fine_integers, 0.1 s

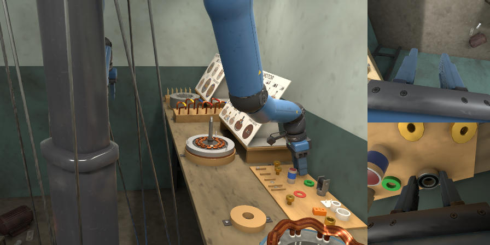R 583 -324 24, 16 -21 -97, 79 61 0, 39. L 347 459 216, 19 18 -97, -67 74 1, 40. Base. Camera -447 -541 515, 76 56 -32, 60 -80 2
58302,-32440,2400,12745,26069,-1729,3871,34706,45883,21622,-10472,27025,1441,3986,0,0,0

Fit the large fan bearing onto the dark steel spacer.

57951,-31708,4563,12632,26131,-1722,3270,34699,45896,21627,-10475,27031,1446,3986,18,-3,-2
